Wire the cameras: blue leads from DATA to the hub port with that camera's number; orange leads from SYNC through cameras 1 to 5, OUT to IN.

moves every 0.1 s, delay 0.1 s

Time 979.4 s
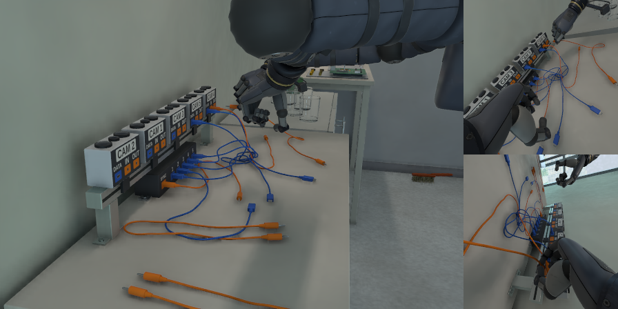C518 R507572579434575508476488404000t517537606i519553608m507545563r490543556l479542551e618527585 L523564487512599512566502425016t517475607i517431608m506456574r490460566l479461560e513503385

R494500502
R488500503
R486500503499500499500
R488500503
R490499502
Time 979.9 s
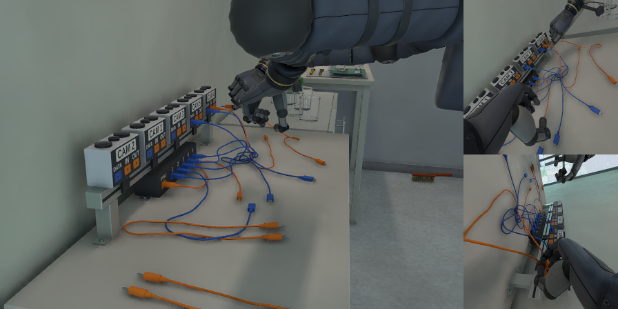C518 R502573580435575507476488404000t517537606i519553608m507545563r490543556l479542551e611526582 L523564487512599512566502425016t517475607i517431608m506456574r490460566l479461560e513503385

R493499501
R496500501
hold
hold
hold
R497500502t501507497i501494496
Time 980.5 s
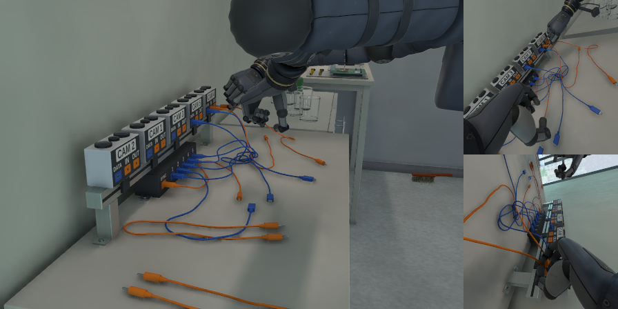C518 R499573580435575507476488404000t517537606i519553608m507545563r490543556l479542551e609526580 L523564487512599512566502425016t517475607i517431608m506456574r490460566l479461560e513503385

R493500503500500499500i501493496m500500499
R491499502
R490499501
R491499502
R492499502
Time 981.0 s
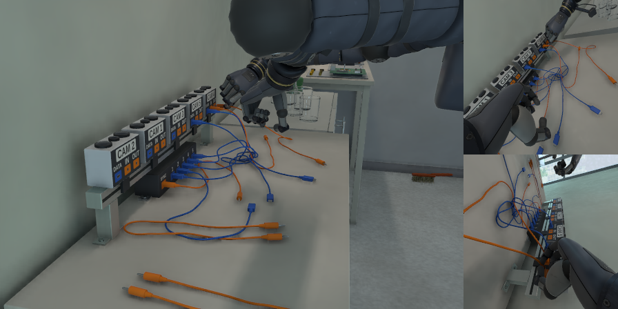C518 R496573581435576507476488404000t518538606i519553608m507545562r490543556l479542551e602525576 L523564487512599512566502425016t517475607i517431608m506456574r490460566l479461560e513503385

R492499502
R491498502
hold
hold
hold
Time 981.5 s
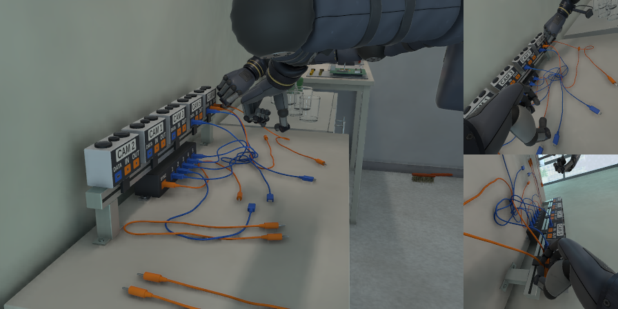C518 R495573582436576507476488404000t518538605i519553607m507545562r490543556l479542551e600524574 L523564487512599513566502425016t517475607i517431608m506456574r490460566l479461560e513503385

R498498501
R500499501
R502499500
R503500499
R503500499
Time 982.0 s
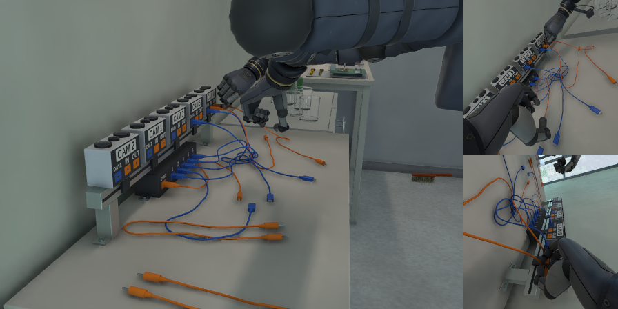C518 R495573581435576507476488404000t518537606i519553608m507545562r490543556l479542551e602525576 L523564487512599512566502425016t517475607i517431608m506456574r490460566l479461560e513503385

Rt500506498i501494497
Rt501503498i501498498m500500502r500499501l500500501
Rt501498500i500504499m500499506r500498506l500499503
Rt500495500i499508499m500497509r500499506l500499505
R501500500t500495500i499508500m500498508r500499504l500499504
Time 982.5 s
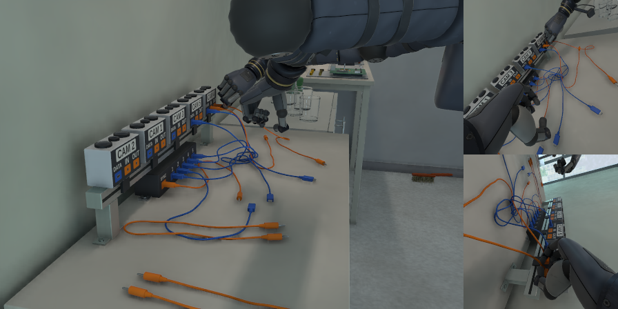C518 R496573581435576507476488404000t518535606i519558607m507543568r490541561l478541554e603525576 L523564487512599512566502425016t517475607i517431608m506456574r490460566l479461560e513503385

Ri499505500m500500506r500500502
Ri499503501m500500502r500500502l500500502
Rm499501501r500500502
R500499499r500500502l500500502
R504494498
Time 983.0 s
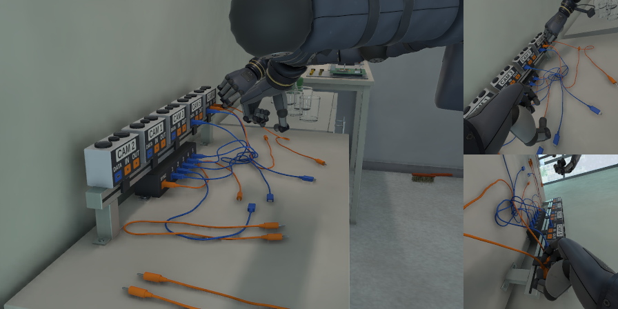C518 R496572582435576507476488404006t517532606i518562608m506543574r490541564l478540558e603525576 L523564487512599512566502425016t517475607i517431608m506456574r490460566l479461560e513503385

R510488497m500500501r500499501e517495514
R517482497i500499500r500499501l501499501e526492519
R522479496t500496500i500503499e529492520
R519482496e524494515
R512488497500499500500i500503500e515495509
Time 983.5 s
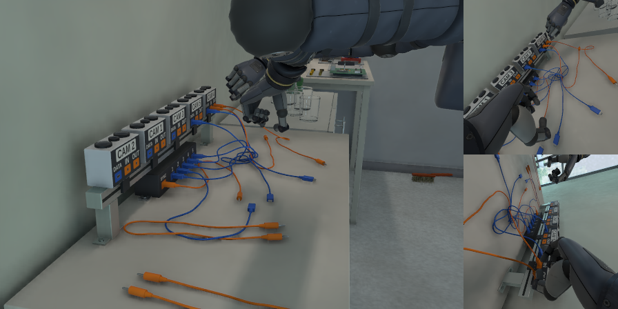C518 R504564580435576507475488404010t517529606i518565607m506543574r490540566l479539559e615522585 L523564487512599512566502425016t517475607i517431608m506456574r490460566l479461560e513503385

R505494498
hold
hold
hold
R505494499501500497500
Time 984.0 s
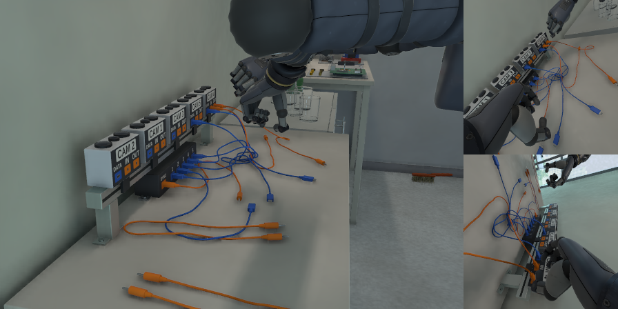C518 R505562579435576507476488404012t517528606i518566608m506543575r490540566l479539559e616521586 L523564487512599512566502425016t517475607i517431608m506456574r490460566l479461560e513503385

R510487497501500493500
R516477496501499490500
R520471495502499488500
R522469494502499488500
R521472494502499488500
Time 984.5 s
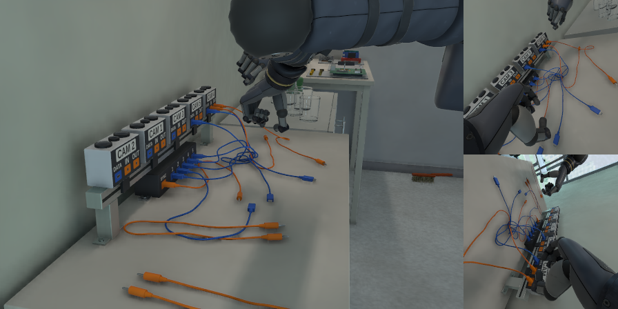C518 R514551577449586509476495403012t517528606i518566608m506543575r490540566l479539559e620511590 L523564487512599512566502425016t517475607i517431608m506456574r490460566l479461560e513503385

R515479496502500490500e502479503
R509486498501500493500e500485501
R504493499500500496500e499493500
Re499497500
hold
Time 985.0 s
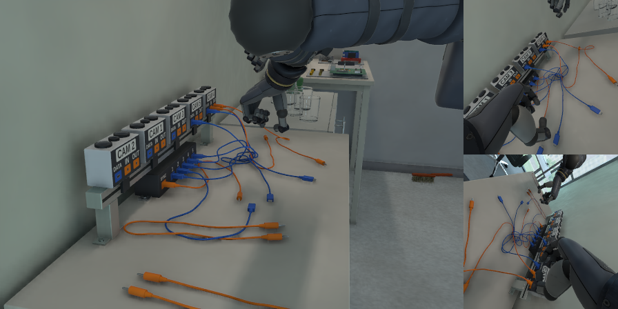C518 R520545576459591510476500403012t517528606i518566608m506543575r490540566l479539559e620504591 L523564487512599512566502425016t517475607i517431608m506456574r490460566l479461560e513503385

hold
R501500500 B500500501
B504500510
B512500526
R497501499 B520501544
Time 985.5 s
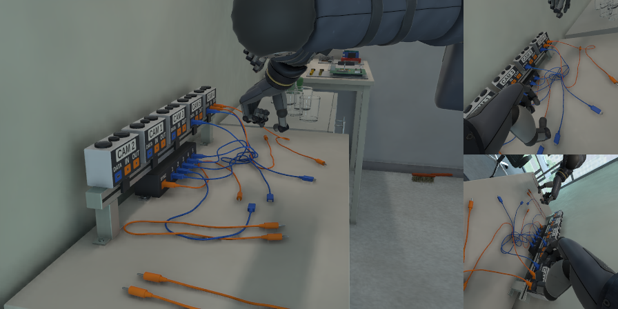C518 R515544573458590509479500402012t517528606i518566608m506543575r490540566l479539559e614504592 L521563485511599513568502427016t517475607i517431608m506456574r490460566l479461560e514503382

L496502499 B525501557
B528502564
R499499499 B529502564
B526501557
B520501543
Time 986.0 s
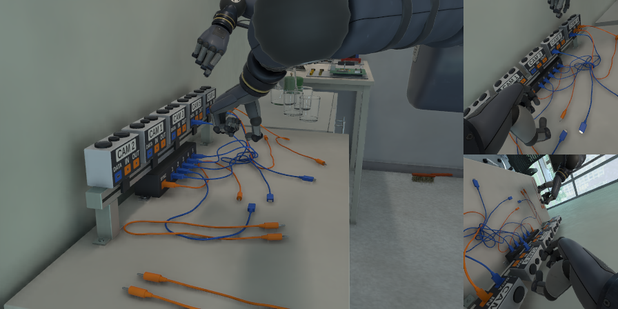C518 R478545550458591500501500400012t517528606i518566608m506543575r490540566l479539559e572504590 L504564465508598515583501444016t517475607i517431608m506456574r490460566l479461560e521503364

B512500528
hold
R504499502 L503499501
hold
L501499501
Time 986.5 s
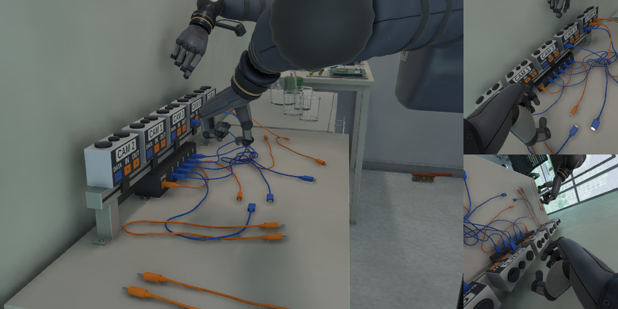C518 R472545545458591497506500400012t517528606i518566608m506543575r490540566l479539559e563504589 L502564461507599515585502448016t517475607i517431608m506456574r490460566l479461560e523503360

hold
hold
hold
R501499500
hold
